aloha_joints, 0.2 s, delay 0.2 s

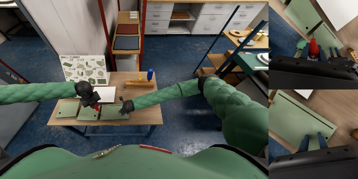R joints 60 24 -112 113 28 -61 61, 496 97 31, 26 29 -92, 75 -66 0, 30. L joints 63 67 -97 136 58 -76 108, 458 279 194, 0 0 -100, 57 -82 0, 27. Torso joints 891. Base. Head 0 54. Camera 131 3 860, 58 0 -82, 0 -100 0
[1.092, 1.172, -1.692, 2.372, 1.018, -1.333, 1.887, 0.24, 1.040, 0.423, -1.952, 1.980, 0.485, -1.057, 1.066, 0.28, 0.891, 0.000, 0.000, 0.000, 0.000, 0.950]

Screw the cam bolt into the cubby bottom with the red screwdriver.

[1.175, 1.166, -1.797, 2.362, 1.021, -1.283, 1.149, 0.00, 1.033, 0.418, -1.955, 1.962, 0.485, -1.049, 1.064, 0.28, 0.888, 0.000, 0.000, 0.000, 0.000, 0.950]
